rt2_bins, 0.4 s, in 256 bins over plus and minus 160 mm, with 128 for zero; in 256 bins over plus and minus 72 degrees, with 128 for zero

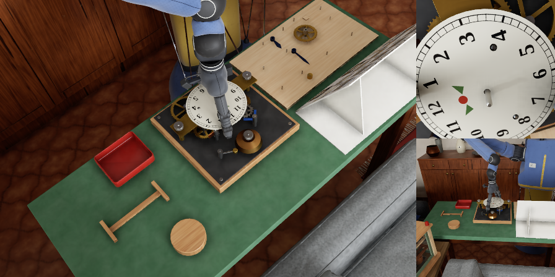R 671 -261 908, -6 0 -100, -99 9 6, 152, tips 0 -95 174, 15 95 176, -15 96 175. Camera 1396 -490 1929, -52 13 -84, 39 91 -10

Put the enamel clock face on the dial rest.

0 128 128 129 128 128 128 0 128 136 132 128 122 131 128 121 132
